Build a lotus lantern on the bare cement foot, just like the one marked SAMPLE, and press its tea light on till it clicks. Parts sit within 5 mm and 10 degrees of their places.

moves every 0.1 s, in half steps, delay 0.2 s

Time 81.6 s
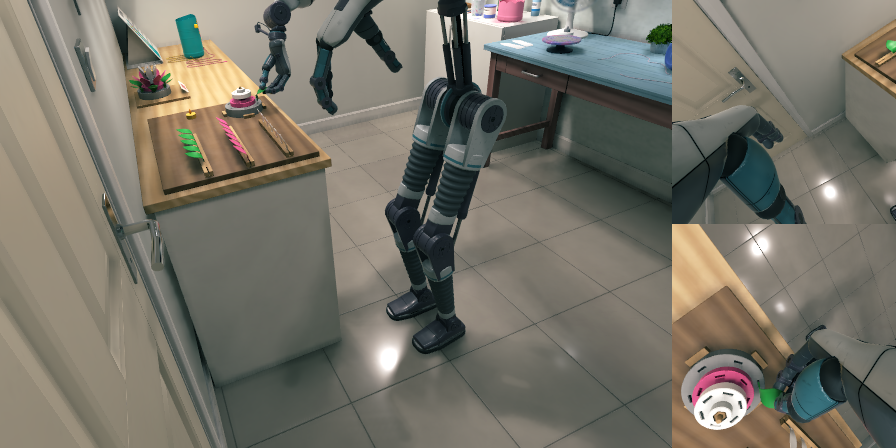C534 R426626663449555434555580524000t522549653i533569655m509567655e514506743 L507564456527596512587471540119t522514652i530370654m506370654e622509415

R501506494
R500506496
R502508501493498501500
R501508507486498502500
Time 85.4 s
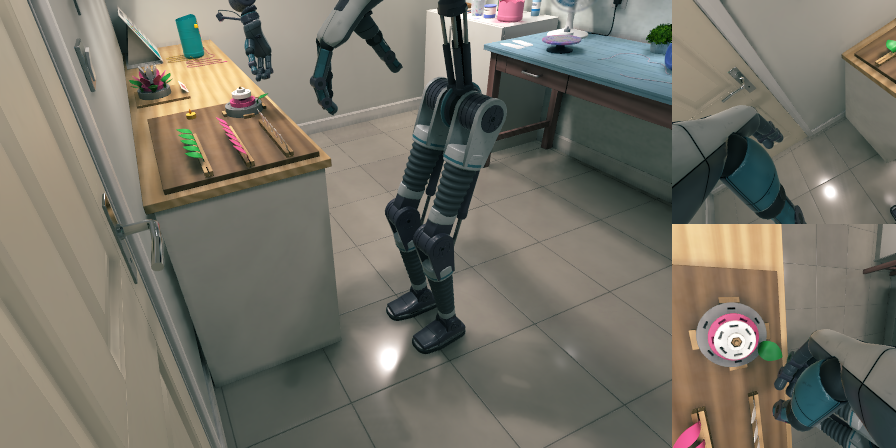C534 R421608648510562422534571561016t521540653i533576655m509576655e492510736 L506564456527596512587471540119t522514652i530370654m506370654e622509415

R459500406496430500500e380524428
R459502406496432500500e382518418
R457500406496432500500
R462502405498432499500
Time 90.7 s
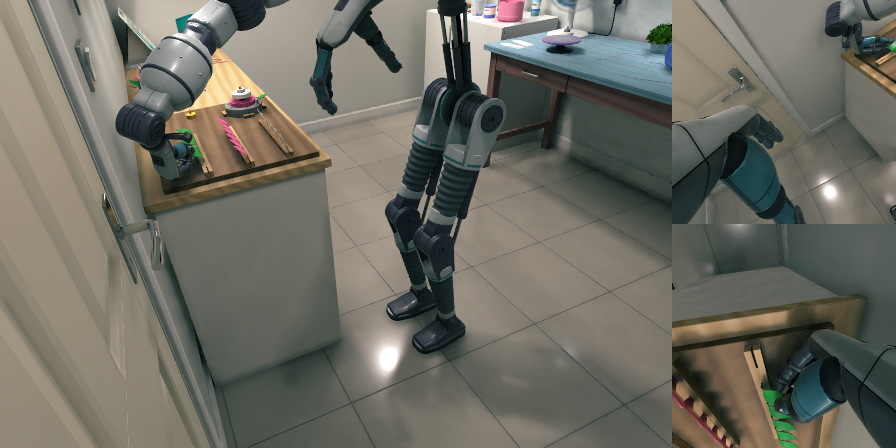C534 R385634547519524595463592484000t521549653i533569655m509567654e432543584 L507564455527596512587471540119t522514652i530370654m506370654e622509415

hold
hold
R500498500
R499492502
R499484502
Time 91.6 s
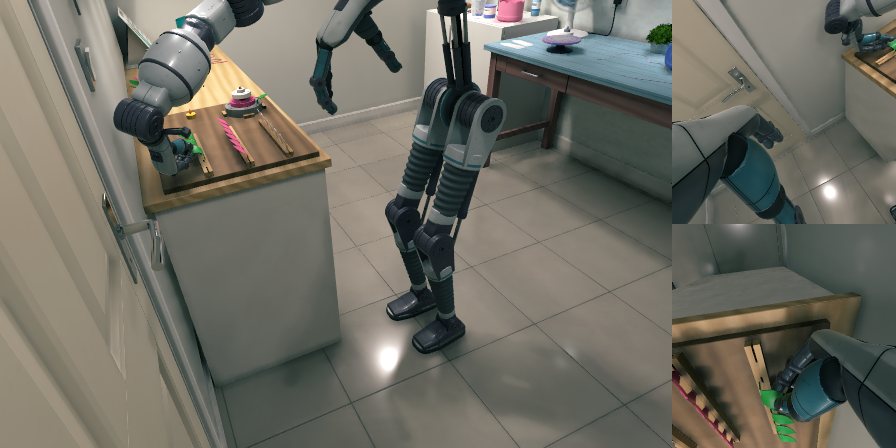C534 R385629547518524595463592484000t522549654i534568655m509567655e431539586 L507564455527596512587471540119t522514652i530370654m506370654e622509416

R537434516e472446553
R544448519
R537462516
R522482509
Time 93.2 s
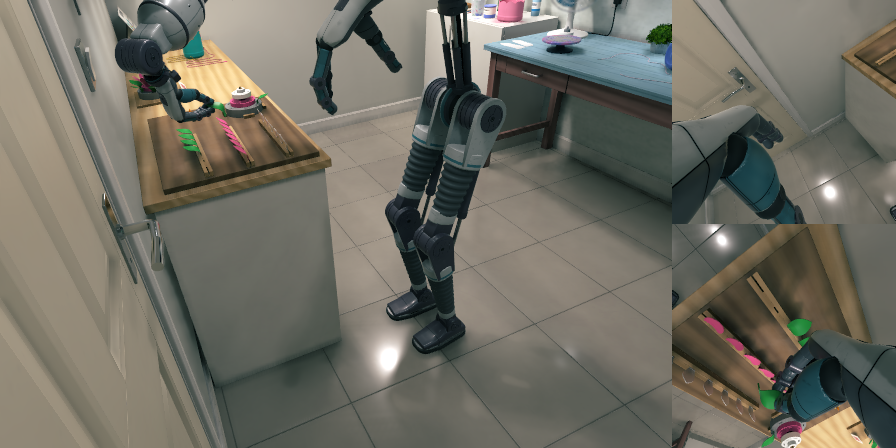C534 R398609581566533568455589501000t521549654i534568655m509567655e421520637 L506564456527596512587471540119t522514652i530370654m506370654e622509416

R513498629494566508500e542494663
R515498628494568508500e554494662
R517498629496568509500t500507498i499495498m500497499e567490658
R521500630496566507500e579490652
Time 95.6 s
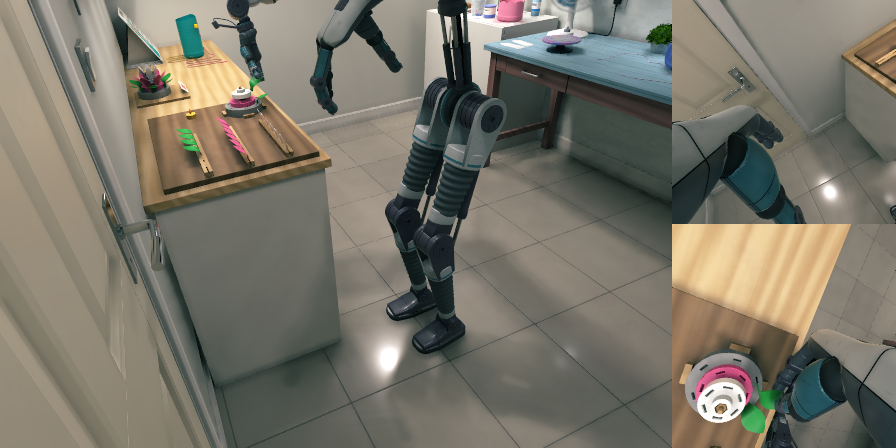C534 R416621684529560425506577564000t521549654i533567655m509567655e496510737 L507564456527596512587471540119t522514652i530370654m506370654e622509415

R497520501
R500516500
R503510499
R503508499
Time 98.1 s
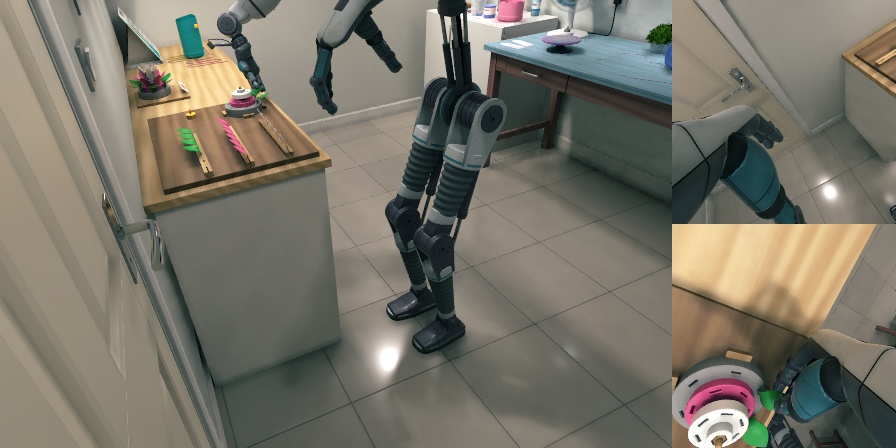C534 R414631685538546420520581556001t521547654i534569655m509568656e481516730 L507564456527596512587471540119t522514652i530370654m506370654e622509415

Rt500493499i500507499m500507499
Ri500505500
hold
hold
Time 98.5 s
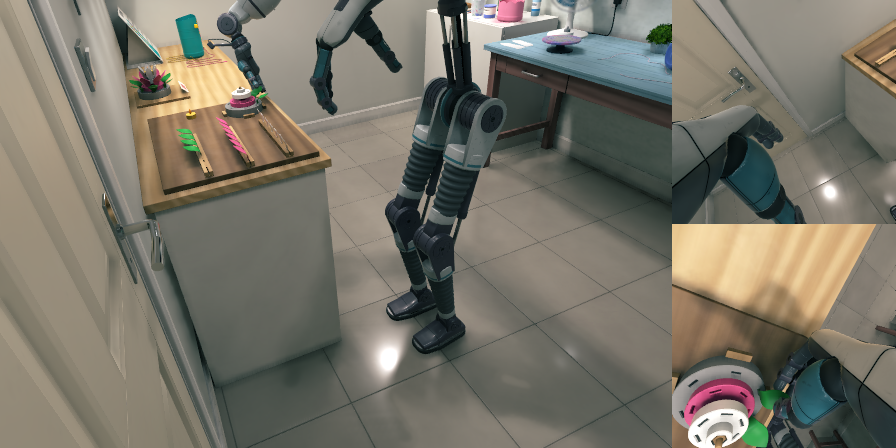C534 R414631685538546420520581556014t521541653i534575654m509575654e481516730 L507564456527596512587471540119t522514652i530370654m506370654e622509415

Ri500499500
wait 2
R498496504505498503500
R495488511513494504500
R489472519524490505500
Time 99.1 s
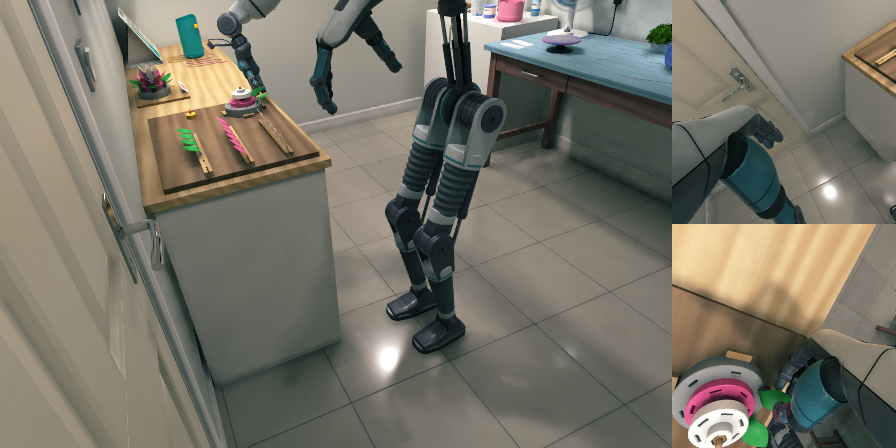C534 R414631685539547421519580557016t521539653i534576655m509576654e481516730 L507564456527596512587471540119t522514652i530370654m506370654e622509415

R485456522530488506500t500501500
R485434508525484508500
R486420488517478506500
R479422452508468502500
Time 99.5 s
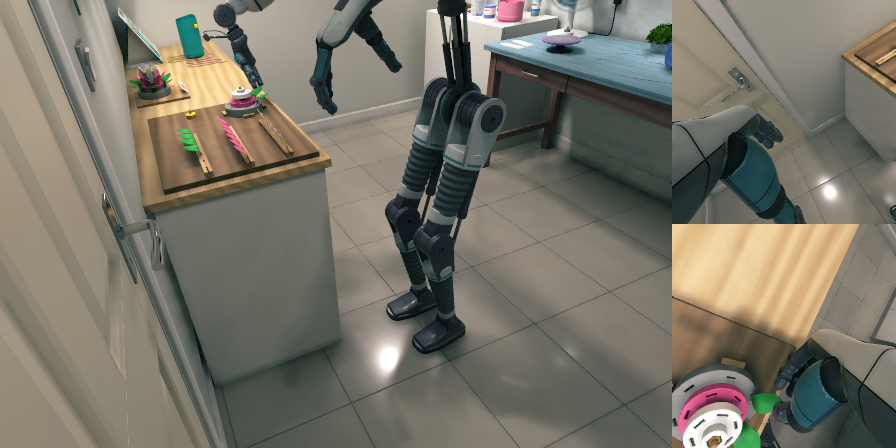C534 R412623689542562434510569571016t521540653i534576655m509576655e485513732 L507564456527596512587471540119t522514652i530370654m506370654e622509415

R474438416501456498500
R467460386495444496500e422502455
R462478372494436495500e404504437
R458486359493428496500e388504420
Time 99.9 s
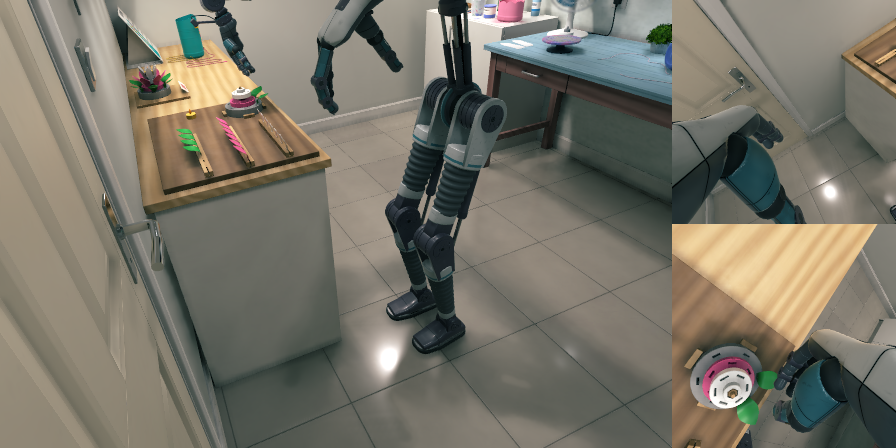C534 R408610676557564449490567573015t521540653i534576655m509576654e478514728 L507564456527596512587471540119t522514652i530370654m506370654e622509416

R460492354493428496500
R469504367496434494500
R468498366495436496500
R469500367495436496500e409506395
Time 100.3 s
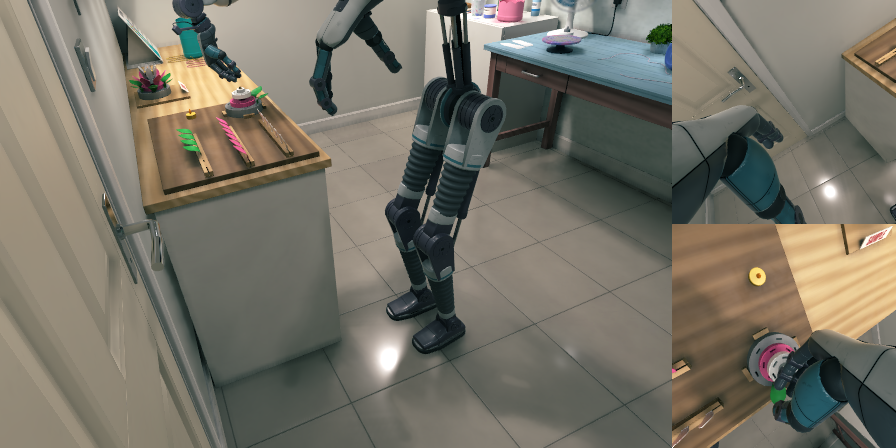C534 R401608649578560481459571557015t521540653i534576655m509576654e456515711 L506564455527596512587470540119t522514652i530370654m506370654e622509415

R473502369496436494500e413504386
R472500366498436495500e419504380
R472500366498436495500e427506375
R474502367500436496500e436506371
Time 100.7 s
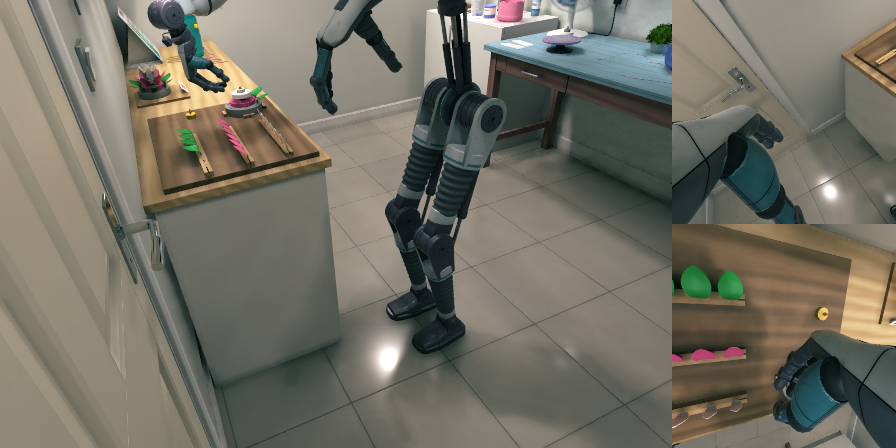C534 R395608623581556517441575531015t521540653i534576655m509576654e437516687 L506564456527596512587471540119t522514652i530370654m506370654e622509415

R476500368500436496500e444504368
R478500369500436496500e452504365
R479504370501436494500e461506365
R478500369503436495500e470502365
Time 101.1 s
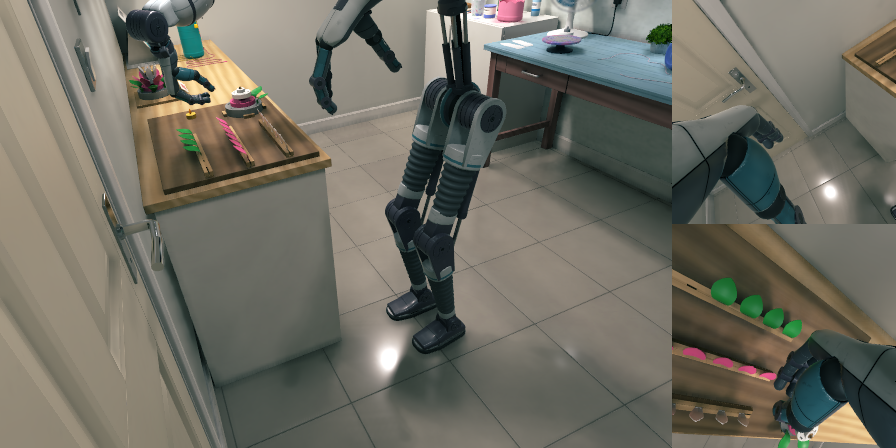C534 R389608597567553552437578502015t521540653i534576655m509576654e425517660 L507564456527596512587470540119t522514652i530370654m506370654e622509415

R478502371502434496500e478502367
R480502372502434496500e488502370
R480506377504436497500e496504376
R485530390504444497500e503518385
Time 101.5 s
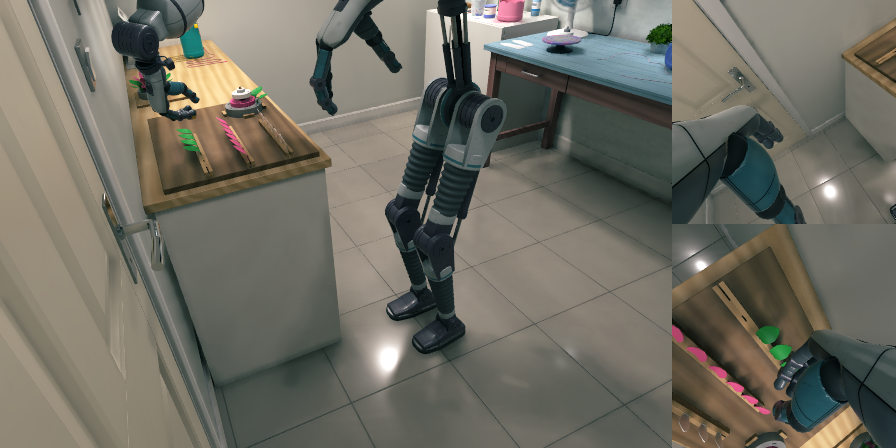C534 R383608572538549578446580476015t521540653i534576655m509576654e420518631 L506564455527596512587471540119t522514652i530370654m506370654e622509415

R488558412504454497500e507532403
R490580444503470499500e512544430
R494596472500484500500e514554453
R498588495e511550477
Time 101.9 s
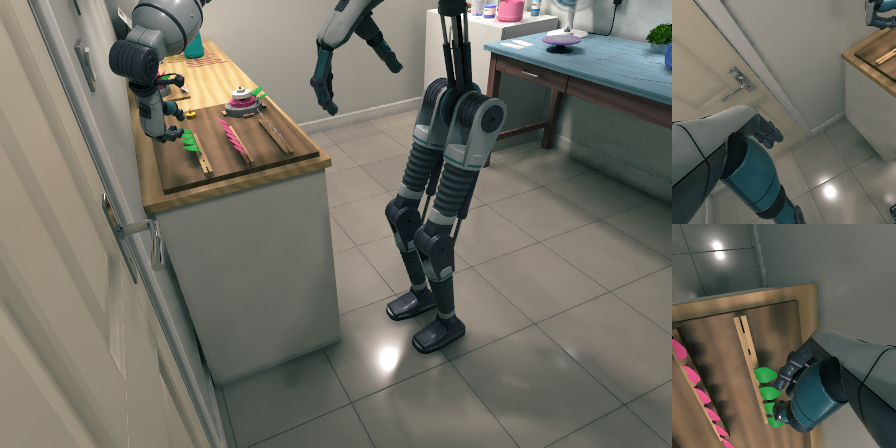C534 R379618552511546588458583462015t521540653i534576655m509576654e422524610 L507564455527596512587471540119t522514652i530370654m506370654e622509415

R499560502497498501500e507532490
R500528504
R501512503
hold
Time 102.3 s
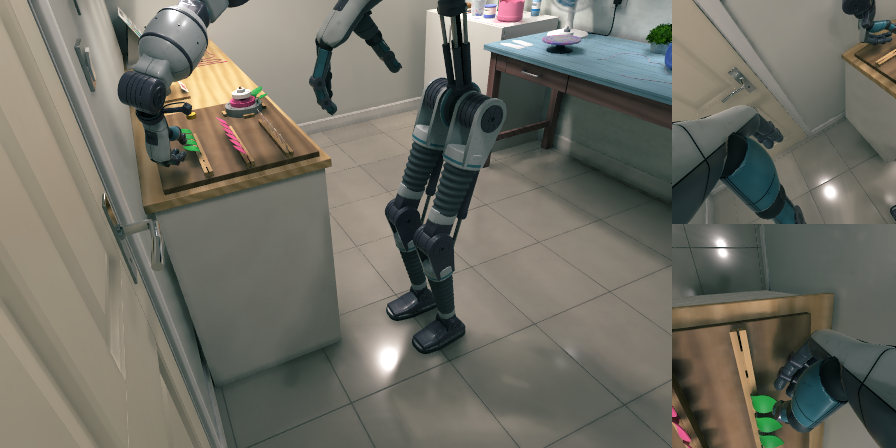C534 R378631552509546588459583461015t521540653i534576655m509576654e424531605 L506564456527596512587471540119t522514652i530370654m506370654e622509416

hold
R499504506504500500500
R499506511510502498500
R501510516518506495500
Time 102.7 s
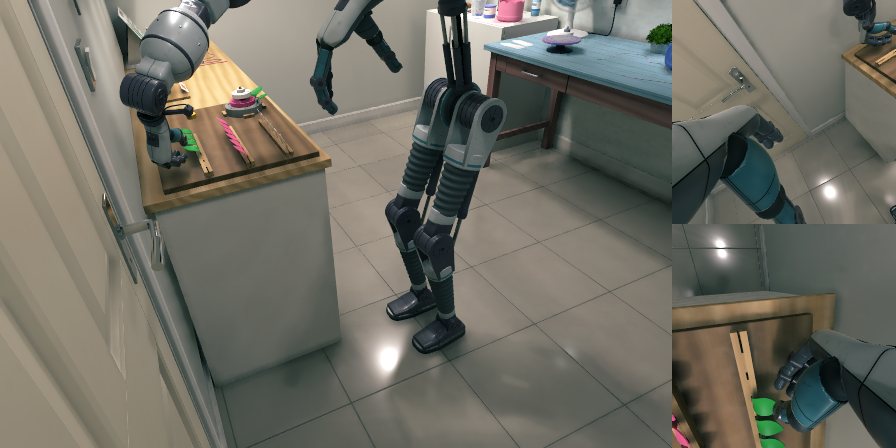C534 R378631552509546588459583461015t521540653i534576655m509576654e424532605 L507564455527596512587471540119t522514652i530370654m506370654e622509416

R503514521523508494500
R504516524523508494500
R503514521521508494500
R501508516517506497500
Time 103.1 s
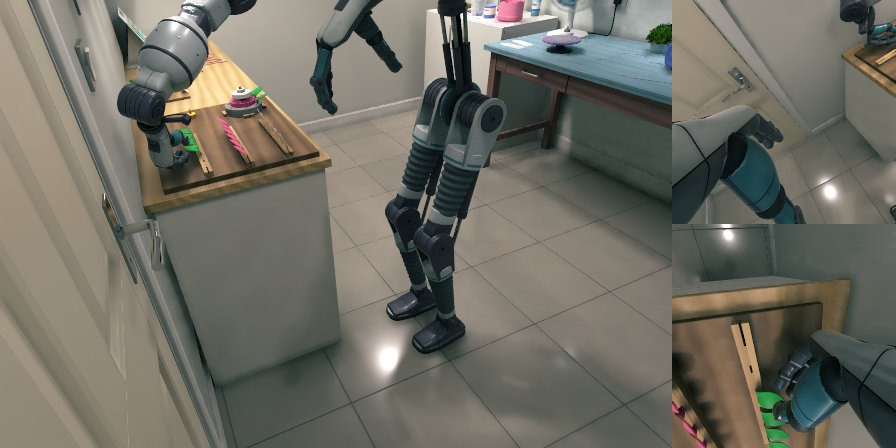C534 R379634557515532593461589475015t521540653i534576655m509576654e426537598 L507564455527596512587471540119t522514652i530370654m506370654e622509415

R502508510513502497500
R500502504505500498500
R500500500
hold
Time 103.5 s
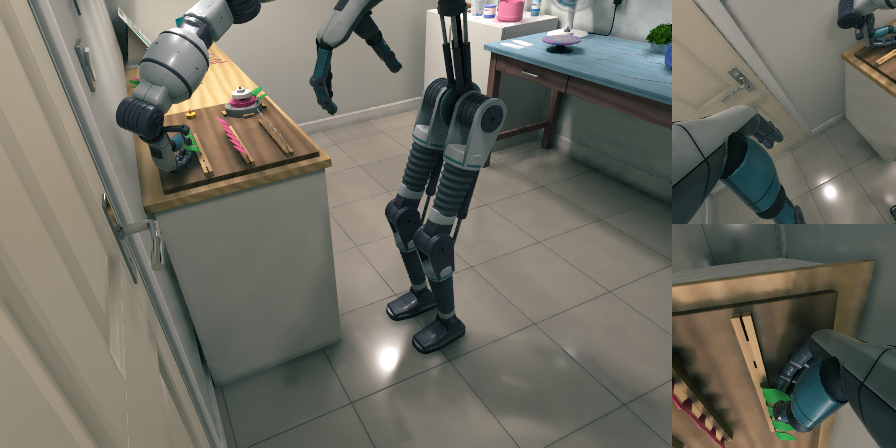C534 R379635559518524595463591484015t521540653i534576655m509576654e428540594 L507564456527596512587471540119t522514652i530370654m506370654e622509415

Ri500498500m500498500
Rt500504500i500495500m500495500
Ri500495500m500495500
Rt500504500i500494500m500495500
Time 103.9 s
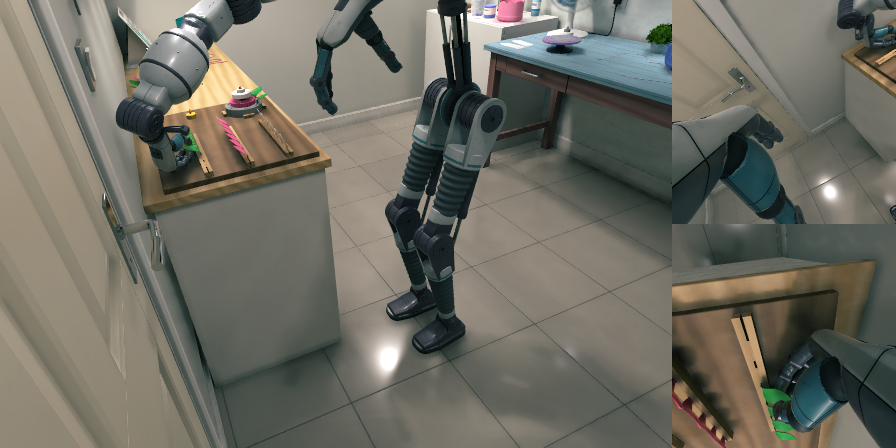C534 R379635559518524595463591484012t521541653i534574655m509574655e428540594 L507564456527596512587471540119t522514652i530370654m506370654e622509415

Rt500503500i500494500m500495500
Rt500503501i500494500m500495500
Rt500504501i500498500m500495500
Rt500502499i499498499m500500499
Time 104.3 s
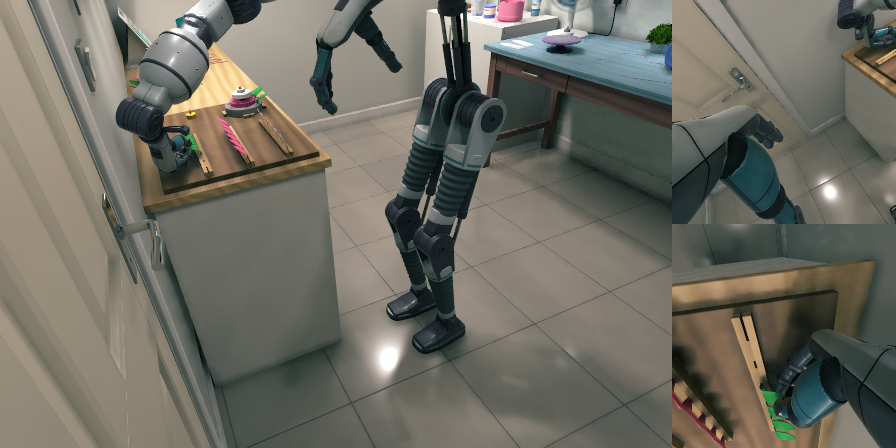C534 R379635559518524595463591484002t521545653i534567655m509568655e428540594 L507564456527596512587471540119t522514652i530370654m506370654e622509415

Rt501505497i499497498m500500498
Ri499496498
Rt501507499i499494499m500497500
hold
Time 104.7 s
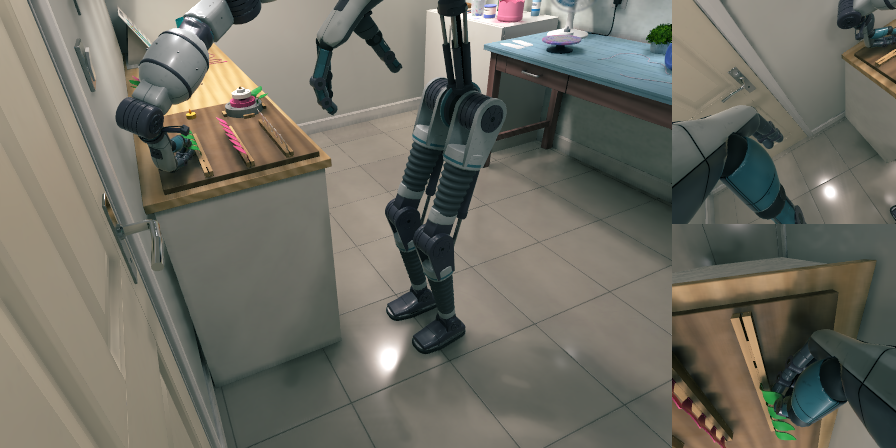C534 R379635559518524595463591484000t521546653i534567655m509566653e428540594 L507564455527596512587471540119t522514652i530370654m506370654e622509415

hold
Rt501507498
hold
hold
R502496501
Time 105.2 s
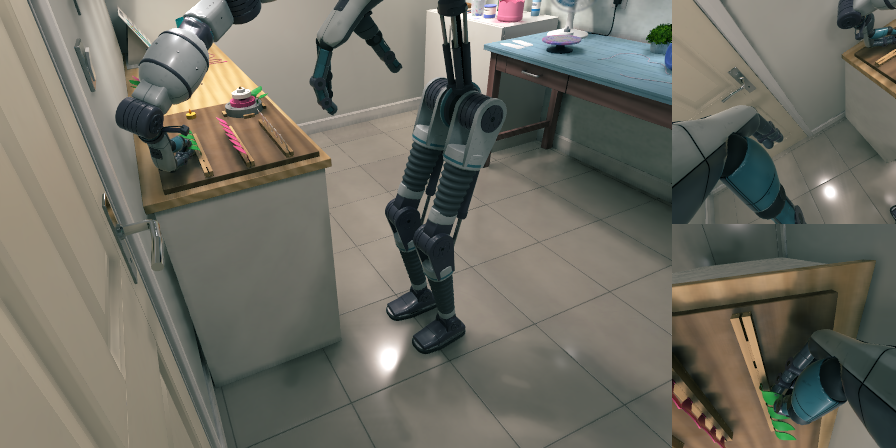C534 R379635559518524595463591484000t521546654i534566656m509565654e428540594 L507564455527596512587471540119t522514652i530370654m506370654e622509415

R502490501
R499484502
R499478502
R500460500
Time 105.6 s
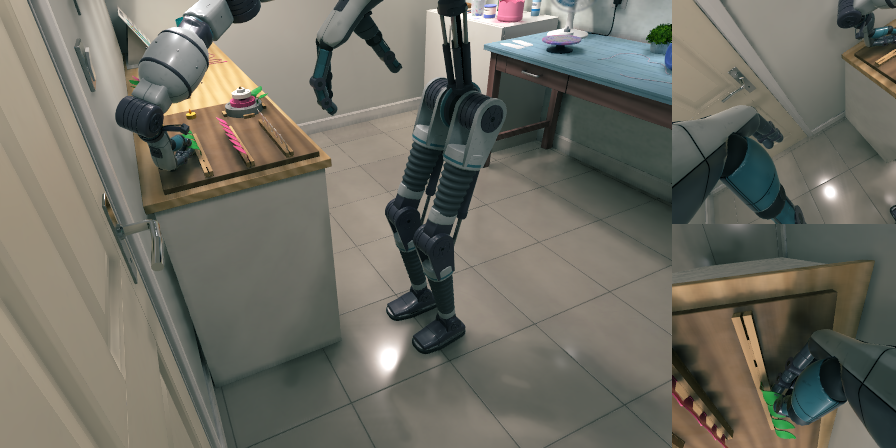C534 R379633559518524595463591484000t521546654i534566656m509565654e428539594 L506564455527596512587471540119t522514652i530370654m506370654e622509415

R506444501
R522434511e482448538
R538436518m499497498e480446550
R542446518e482456549
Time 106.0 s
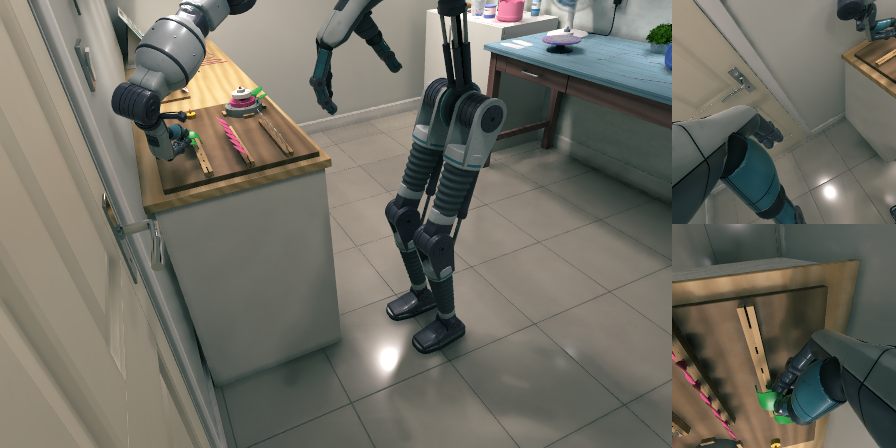C534 R381623560518524595463591484000t521547653i534565655m509566655e425532600 L507564455527596512587471540119t522514652i530370654m506370654e622509416

R539466515e488474539
R522484509
hold
hold
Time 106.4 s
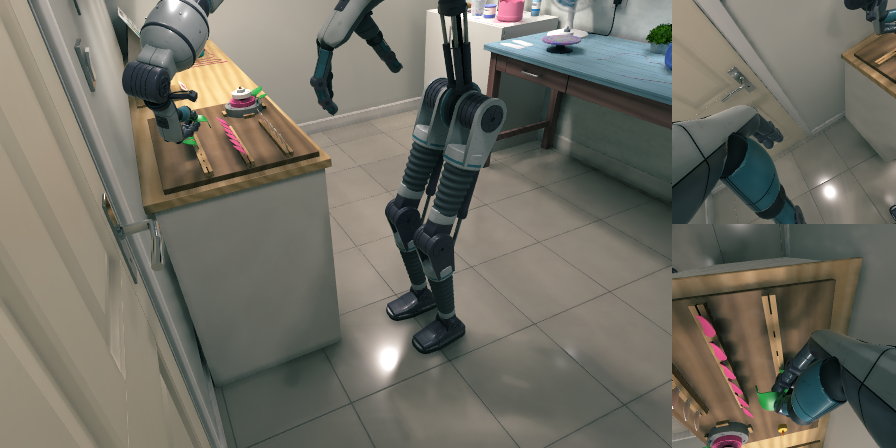C534 R388614563517524595462591484000t521547653i534565655m509565654e422524609 L507564456527596512587471540119t522514652i530370654m506370654e622509416

hold
R498490517500508500500
R500480540497516501500
R498474577492526503500
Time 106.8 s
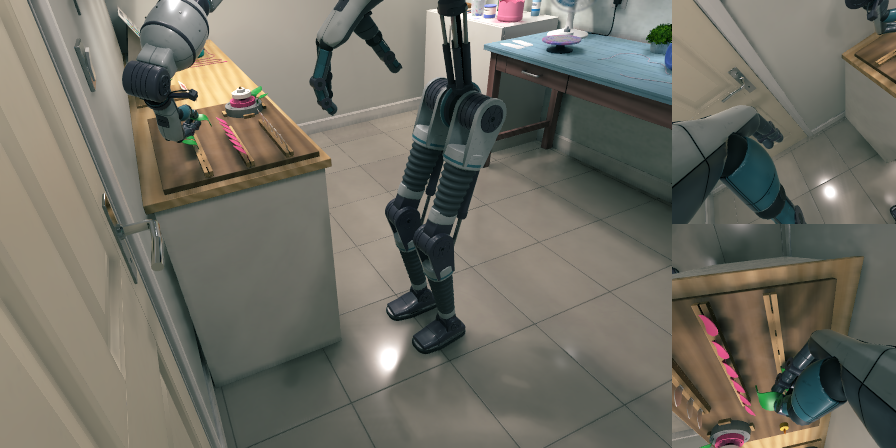C534 R388614564520524595462591485000t521547653i534565655m509566654e422524609 L507564455527596512587471540119t522514652i530370654m506370654e622509416

R497474606489536504500e493476619
R497478630489546504500e498478640
R497486639488550505500e508484647
R499496642490550506500e518492649
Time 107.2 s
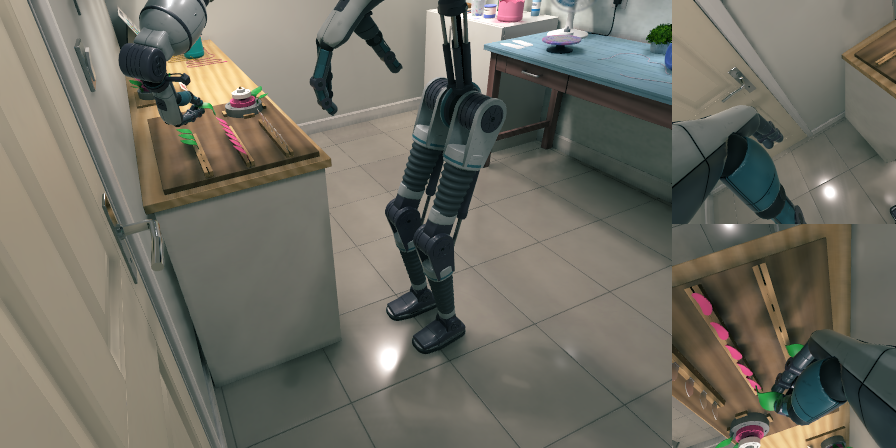C534 R389609583540531586457589488000t521547653i534565655m509565654e421520632 L507564456527596512587471540119t522514652i530370654m506370654e622509416

R498494641489550508500e528490647
R499498642491550509500e539492644
R501498643491550509500e548492639
R501498643491550509500e555492634
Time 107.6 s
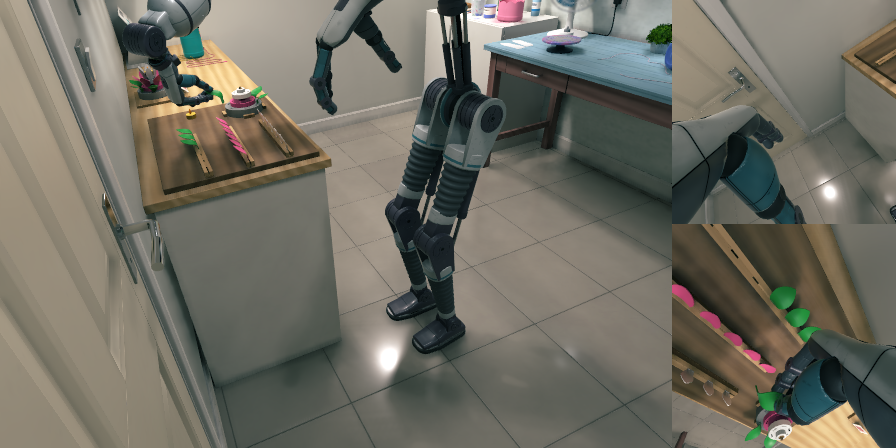C534 R390608612565540564449586499000t521547653i534565655m509566654e426518663 L507564455527596512587471540119t522514652i530370654m506370654e622509416

R503498644493550510500e560492627
R503500644495550511500e566492619
R501496643496550513500e571490610
R504496642497550514500
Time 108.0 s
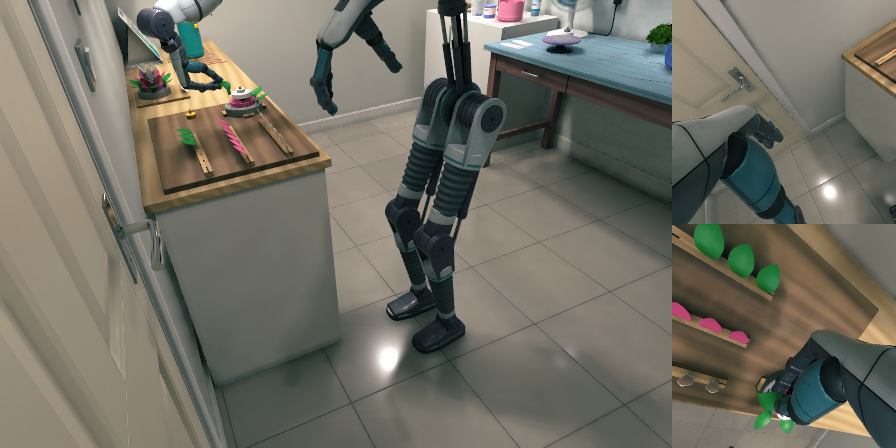C534 R391609640580548535445582514000t521547653i534565655m509566654e439516690 L507564456527596512587471540119t522514652i530370654m506370654e622509416

R507500644498548513500
R506504641498548513500
R506512634499546511500
R505532612502538510500
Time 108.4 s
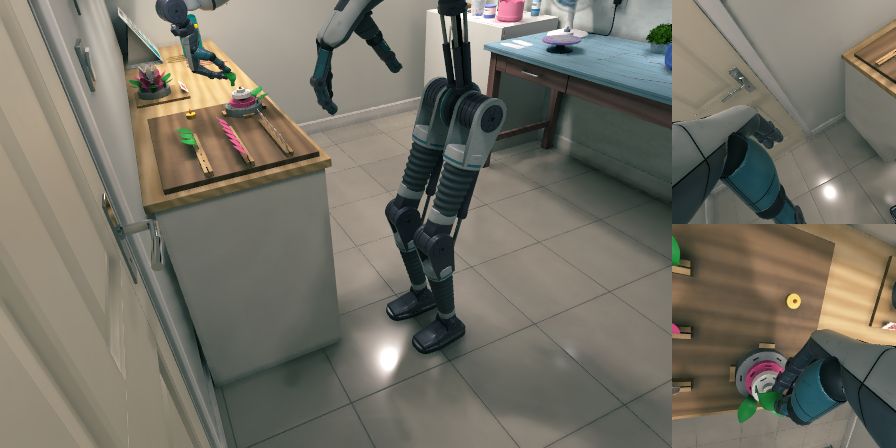C534 R392609668583556505445577532000t521547653i534565655m509566654e455515710 L507564456527596512587471540119t522514652i530370654m506370654e622509416

R505552585503528508500
R503556548502516505500e511504510
R499548520501506503500
R499526502
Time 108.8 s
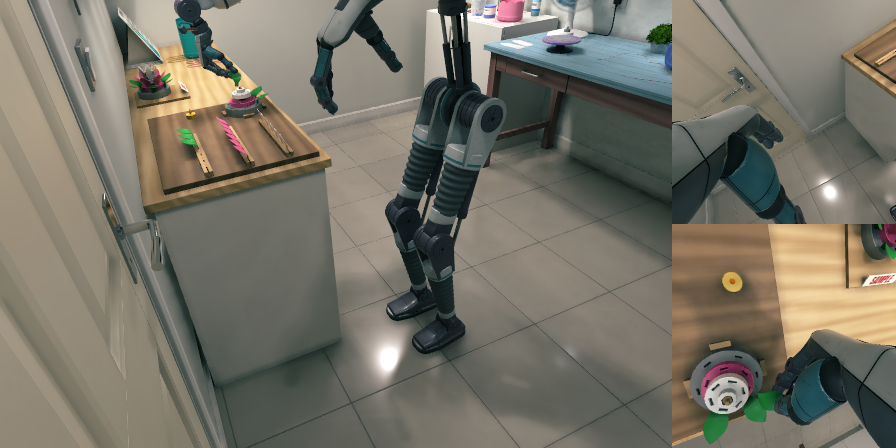C534 R393618686579560487450575544000t521547653i534565655m509566654e462516717 L507564456527596512587471540119t522514652i530370654m506370654e622509416

hold
hold
R500500500
R500502500t500505498i500497498m500496498
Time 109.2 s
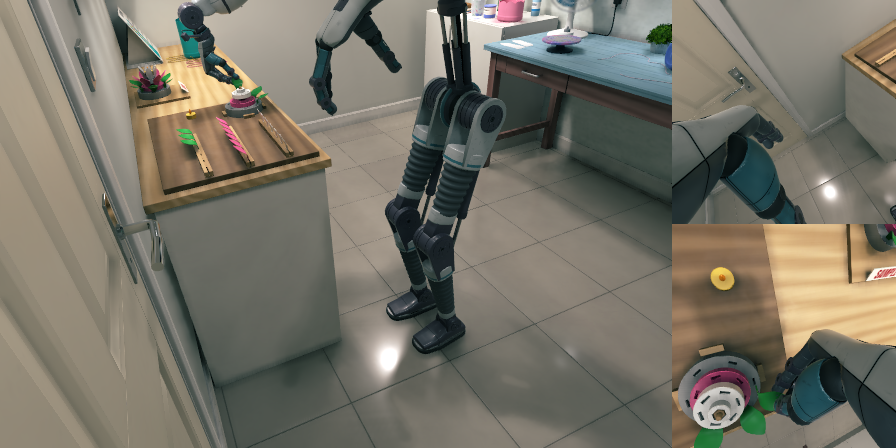C534 R393621687578561487450574544000t521547653i534565655m509566654e462517716 L506564455527596512587471540119t522514652i530370654m506370654e622509415

R499510497504496500500
R498520495507494499500
R498524495507494499500
R499522497
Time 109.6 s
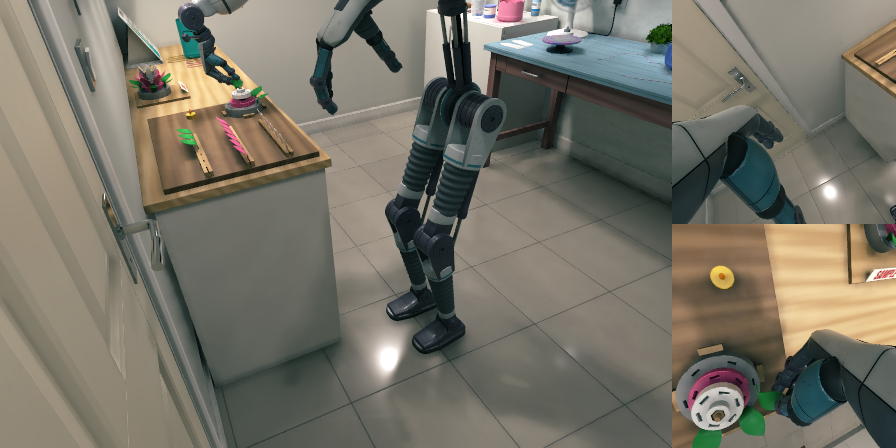C534 R393623686579561490449573545000t521547653i534565655m509565654e460517715 L507564456527596512587471540119t522514652i530370654m506370654e622509416

R500516500
R502510501
R504506502
R504506500
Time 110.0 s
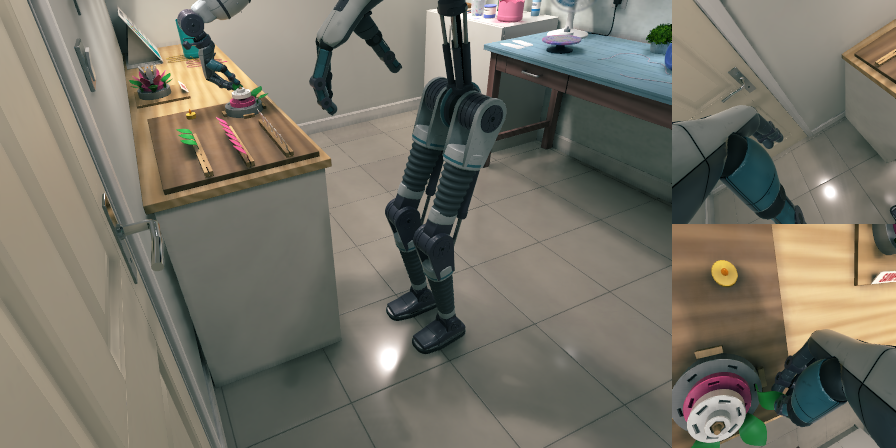C534 R393627686579561492448573546000t521547653i534565654m509565654e459519714 L507564456527596512587471540119t522514652i530370654m506370654e622509415

R504506502
R504506502
R498508499504500493500
R491510496506500483500t501505499i499498500m500497499
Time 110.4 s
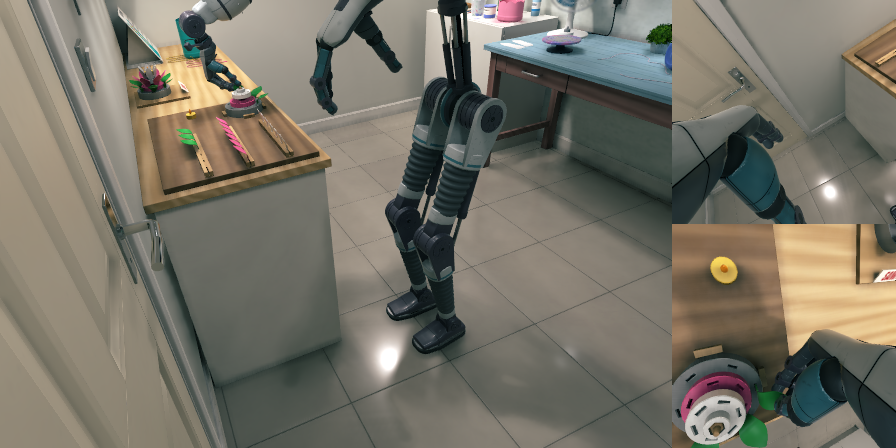C534 R394628686579561492448572546000t521547653i534565654m509565654e459519714 L507564455527596512587471540119t522514652i530370654m506370654e622509416

R487514491509500478500t501504499
R486516493508500479500t501505499
R491516496507500486500i499497499
R496512498504500491500t500504499m499498499
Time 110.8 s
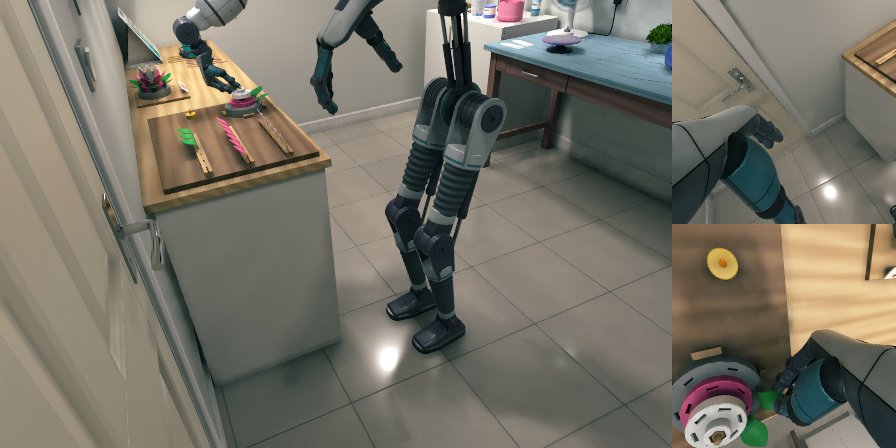C534 R392630685586551495458576549000t521547653i534565655m509565654e451523705 L506564455527596512587471540119t522514652i530370654m506370654e622509415

hold
Rt501505499
Rm500497498
hold
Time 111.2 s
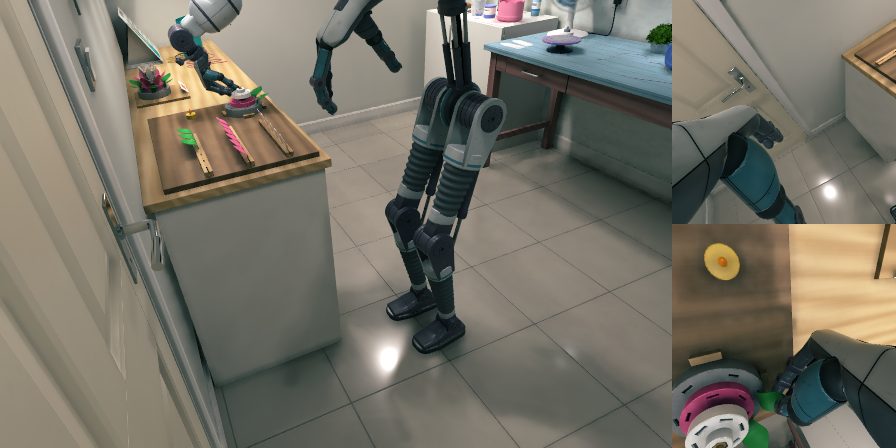C534 R391631685588547495461577551000t521546653i534565655m508565654e448525701 L507564456527596512587471540119t522514652i530370654m506370654e622509416

Rt501504499i500498500m500498499
R500502500t500501500i500499500m500499500
Rt500499500i500501500m500501501
Rm500501500
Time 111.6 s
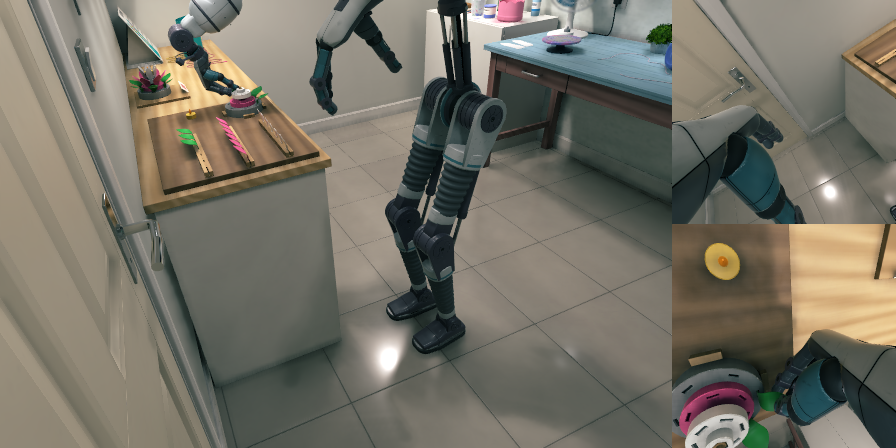C534 R391631685588547496461577551000t521546654i534565655m509565654e448525701 L507564455527596512587471540119t522514652i530370654m506370654e622509415

Rt500499500i500502500m500501500
Ri500502500m500502500
Rt500497500i500504500m500503500
Rt500494500i500508500m500508500
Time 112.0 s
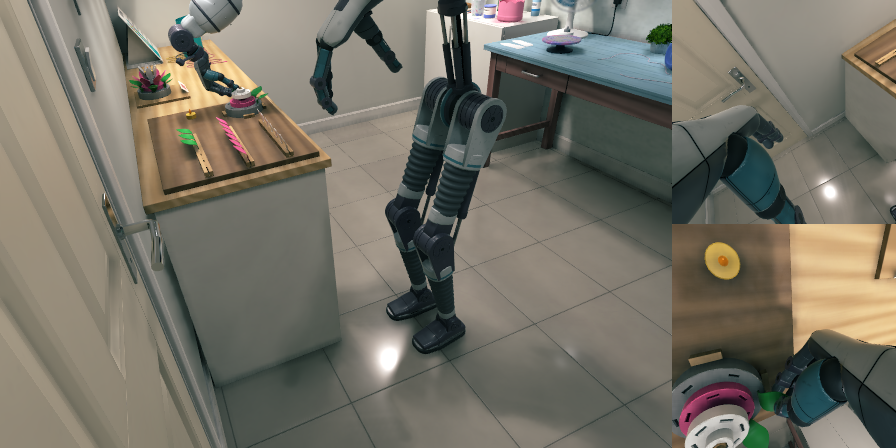C534 R391632685588547496461577551002t520545654i534566655m509567654e448525701 L507564455527596512587471540119t522514652i530370654m506370654e622509416

Rt501495500i500510500m500508500
Ri500506499
Rt501500499
Rt500501500
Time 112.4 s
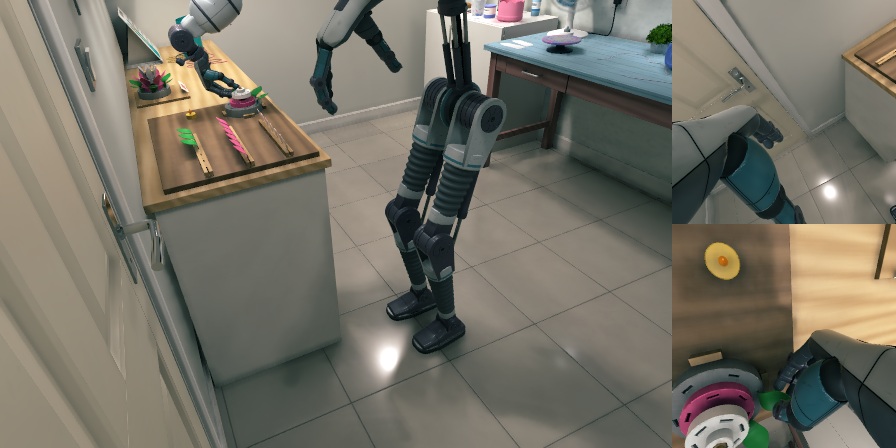C534 R391632685588547496461577551016t521539654i534576655m509575654e448525701 L507564456527596512587471540119t522514652i530370654m506370654e622509416

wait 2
R494494499502496505500i500500501
R487486498505494512500
R479470498507490521500
R475456497508486529500e525462535
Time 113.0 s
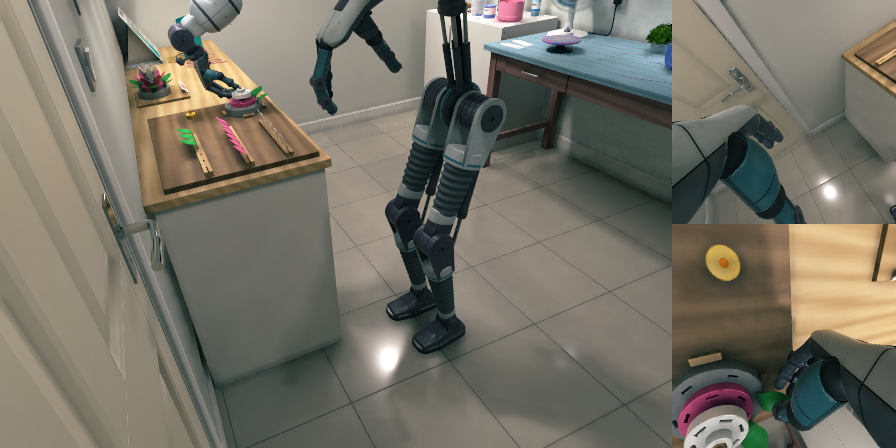C534 R390630685586551498457575551016t521540654i534576655m509576654e449524702 L506564456527596512587471540119t522514652i530370654m506370654e622509415

R477432489507484526500e527458536
R482416473505482516500e518464522
R486420442500476504500e501474503
R487434409497468496500e479480479
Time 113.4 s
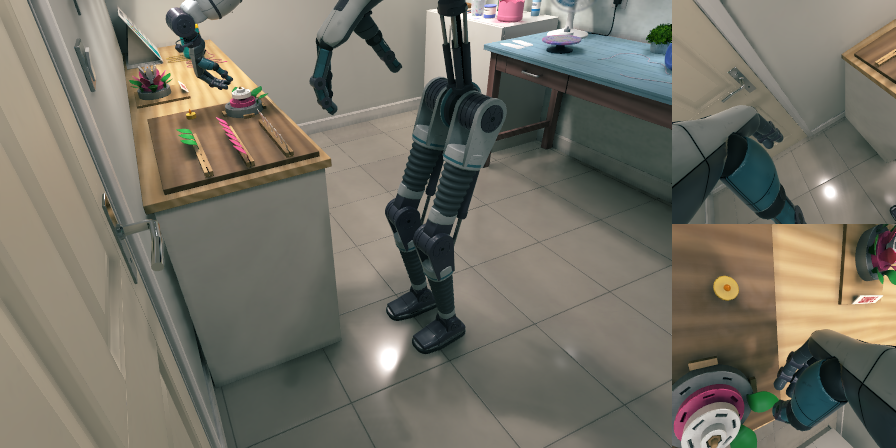C534 R385618683576564510440563549015t521540654i534576655m509576654e454516709 L507564456527596512587471540119t522514652i530370654m506370654e622509415

R490464384497460492500e459492456
R487478367498456490500e448496439
R488494361496454489500e439500424
R489502359496454489500e439504416
